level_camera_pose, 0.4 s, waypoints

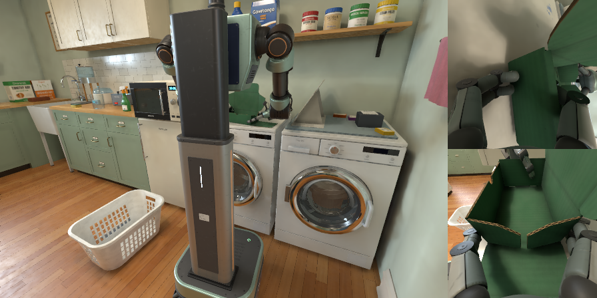R 198 311 1417, -77 40 49, 52 -4 85, 126, tips 0 -73 145, 12 79 143, -12 76 145. L 51 310 1553, 80 60 10, 54 -64 -55, 20, tips 0 21 133, 12 -13 129, -12 -19 128. Base. Camera 1195, -1 35 94, 100 3 0
R549578604423540549552496585126t500500500i500500500m500500500 L513578638580560510554436445020t500500500i500500500m500500500 B500500500

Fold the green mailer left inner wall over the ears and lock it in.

R549578604422540549552497585117t500516504i500485505m500483505 L513579638576564514560442445005t500483484i500500501m500508503 B501501500
